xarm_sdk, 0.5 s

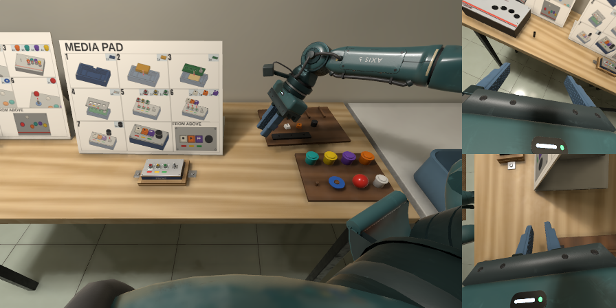R 472 -347 81, 15 50 -85, 96 -29 -1, 24. L 415 377 208, 74 -19 -64, -25 -97 -1, 110. Base. Head -29 45. Camera 100 -39 456, 62 -34 -71, -48 -88 0
right.set_servo_cartesian([471.7, -347.0, 81.1, -179.5, -31.7, 72.7])
right.set_gripper_position(184)
left.set_servo_cartesian([415.2, 377.3, 208.2, -179.4, -50.2, -15.2])
left.set_gripper_position(850)
base.move(0.0, 0.0, 0.0)
head.move(-28.9, 45.0)

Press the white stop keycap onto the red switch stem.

right.set_servo_cartesian([484.5, -464.9, 70.3, -179.4, -29.5, 77.4])
left.set_servo_cartesian([415.3, 377.3, 208.0, -179.4, -50.2, -15.2])
base.move(-0.1, 0.0, 0.0)
